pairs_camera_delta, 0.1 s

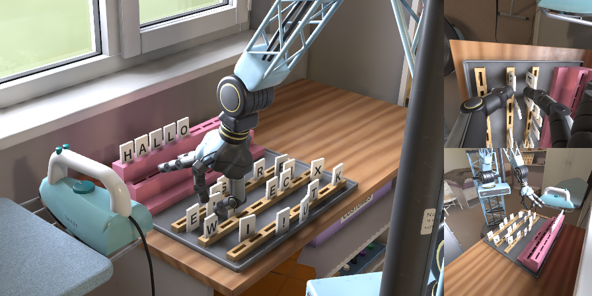R -20 112 1397, -23 78 58, -72 -54 44, 18, tips 0 -21 175, 30 127 155, 0 21 178, -30 127 155. Camera 823, 2 -90 -44

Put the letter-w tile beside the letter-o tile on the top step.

position x=+0 y=+7 z=-2 rotation rx=-0.2 ry=+0.2 rz=-0.4 grip=+1 thumb thumb_x=+0 thumb_y=+0 thumb_z=+0 index index_x=+0 index_y=+1 index_z=-1 middle middle_x=+0 middle_y=+0 middle_z=+0 ring ring_x=+0 ring_y=+1 ring_z=-1
